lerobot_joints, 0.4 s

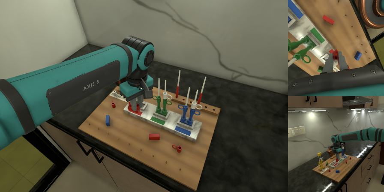R joints 22 8 95 3 81 -73, 672 -238 106, -6 8 -100, -77 63 9, 17. Camera 286 -381 587, 66 19 -72, 22 -97 -6
{"j1.pos": 22.2, "j2.pos": 8.0, "j3.pos": 95.2, "j4.pos": 2.9, "j5.pos": 81.4, "j6.pos": -73.5, "grip.pos": 15}

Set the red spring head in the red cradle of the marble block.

{"j1.pos": 21.6, "j2.pos": 14.7, "j3.pos": 87.9, "j4.pos": 5.0, "j5.pos": 85.8, "j6.pos": -71.2, "grip.pos": 0}
